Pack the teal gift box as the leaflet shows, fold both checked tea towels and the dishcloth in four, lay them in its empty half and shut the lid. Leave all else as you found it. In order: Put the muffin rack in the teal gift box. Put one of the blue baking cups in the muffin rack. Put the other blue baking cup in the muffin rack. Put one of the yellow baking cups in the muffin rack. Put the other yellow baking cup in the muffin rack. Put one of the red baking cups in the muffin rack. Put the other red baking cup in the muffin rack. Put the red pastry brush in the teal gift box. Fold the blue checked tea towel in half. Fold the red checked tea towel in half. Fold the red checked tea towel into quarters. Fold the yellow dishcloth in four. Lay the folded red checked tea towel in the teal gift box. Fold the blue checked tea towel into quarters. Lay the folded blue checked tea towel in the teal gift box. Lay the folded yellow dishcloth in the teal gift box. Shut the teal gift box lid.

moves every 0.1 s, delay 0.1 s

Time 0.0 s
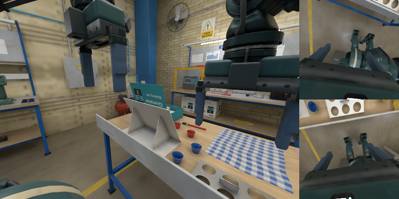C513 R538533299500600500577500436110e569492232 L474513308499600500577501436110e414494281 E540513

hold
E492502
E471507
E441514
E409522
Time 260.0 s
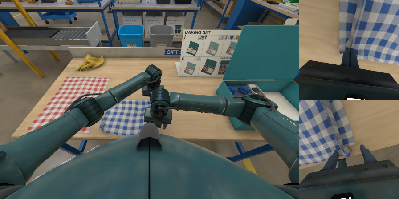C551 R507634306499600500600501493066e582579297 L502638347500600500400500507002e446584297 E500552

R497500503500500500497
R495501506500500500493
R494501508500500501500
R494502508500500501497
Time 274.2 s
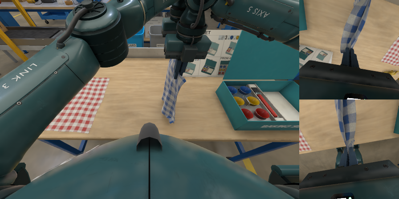C551 R522569324498600500600502504003e593531303 L522569359499600500400499497002e476526301 E500552

hold
hold
hold
hold
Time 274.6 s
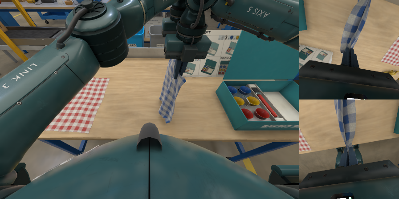C551 R522569324498600500600502504003e593531303 L522569359499600500400499497002e476526301 E500552

hold
hold
hold
hold
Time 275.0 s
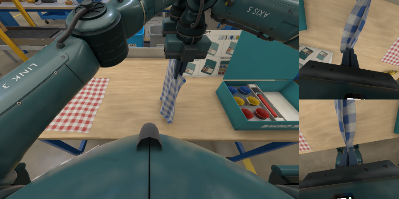C551 R522569324498600500600502504003e593531303 L522569359499600500400499497002e476526301 E500552

hold
hold
hold
hold
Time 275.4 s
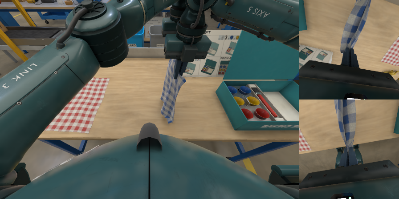C551 R522569324498600500600502504003e593531303 L522569359499600500400499497002e476526301 E500552

hold
hold
hold
hold
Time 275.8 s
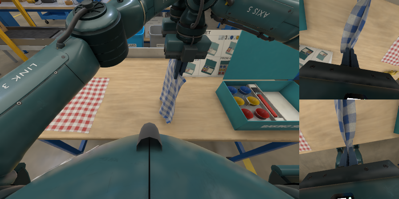C551 R522569324498600500600502504003e593531303 L522569359499600500400499497002e476526301 E500552

hold
hold
hold
hold
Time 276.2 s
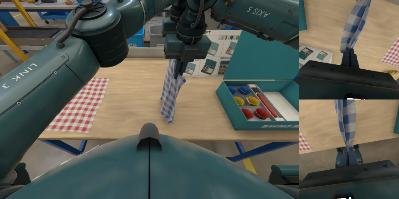C551 R522569324498600500600502504003e593531303 L522569359499600500400499497002e476526301 E500552

hold
hold
hold
hold
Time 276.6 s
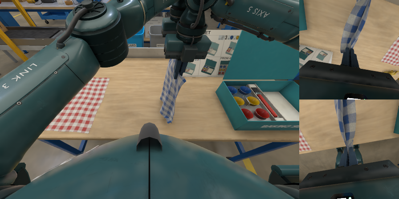C551 R522569324498600500600502504003e593531303 L522569359499600500400499497002e476526301 E500552

hold
hold
hold
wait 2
R497505500 L498505501
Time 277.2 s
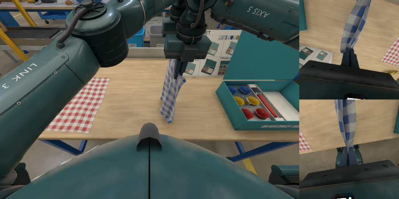C551 R522569324498600500600502504003e593531303 L522569359499600500400499497002e476526301 E500552

R493510500 L495510502
R489515500500500500500 L491515503500499500500
R486517500 L487518502
R484516499 L484517501
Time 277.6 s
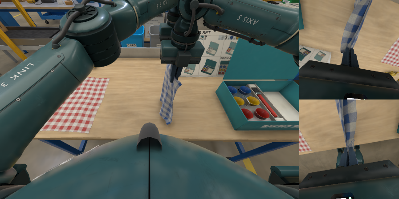C551 R518574324498600500600502504003e591532304 L520574360499600500400499497002e471528304 E500552

R482515499 L482515500
R481514499 L480514500
R480514499 L479513500
R479514499 L479513500
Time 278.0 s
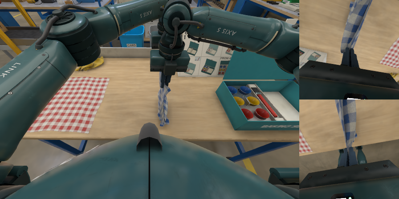C551 R510581323498600500600502504003e585535307 L511580359499600500400499497002e458531308 E500552

R480513499 L480514500
R481513499 L480514500
R481514499 L481514500
R480515499 L481514500
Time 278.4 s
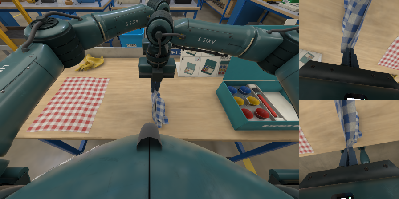C551 R501588323498600500600502504003e576539310 L502587359499600500400499497002e444535310 E500552

R480514500 L481514500
R481514499 L481515500
R481514499 L481515500
R481514499 L480514500
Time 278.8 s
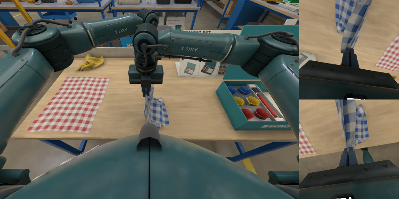C551 R493593322498600500600502504003e570541311 L494593359499600500400499497002e438537311 E500552

R481514500 L480514500
R480514500 L481514500
R480514499 L481514500
R481515499 L481515499e484504498
